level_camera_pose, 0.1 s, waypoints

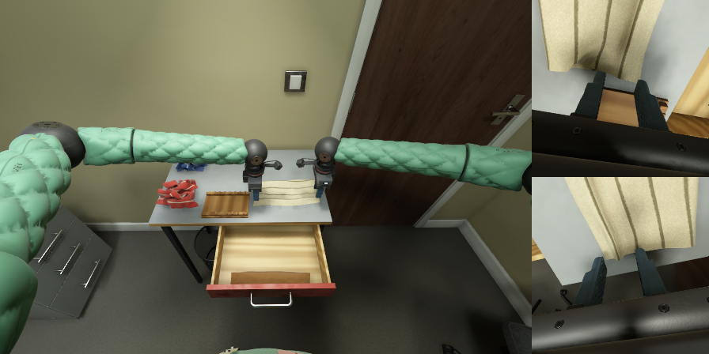R 206 669 561, 0 100 0, 0 0 100, 36. L -38 669 549, 0 100 0, 0 0 -100, 36. Base. Head 0 46. Camera 1517, 0 72 69, 100 0 0
R551667390500600500500500600036 L490667387500600500500500400036 B500500500 E500500

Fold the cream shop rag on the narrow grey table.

R551666390500600499500501600036 L490666387501600499500499400036 E504498
